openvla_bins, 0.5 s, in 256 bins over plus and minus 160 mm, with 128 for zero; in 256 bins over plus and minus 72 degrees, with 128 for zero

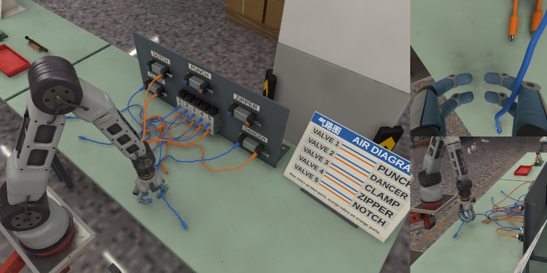R -202 231 1227, 2 67 74, 87 -38 31, 18, tips 18 -17 130, 18 17 130, -18 18 131, -18 -17 131. Base. Camera 1089, -2 -67 -74

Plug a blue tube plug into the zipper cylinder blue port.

132 128 128 128 128 128 52 128 125 128 128 132 128 128 132 128 128 123 128 128 128 128
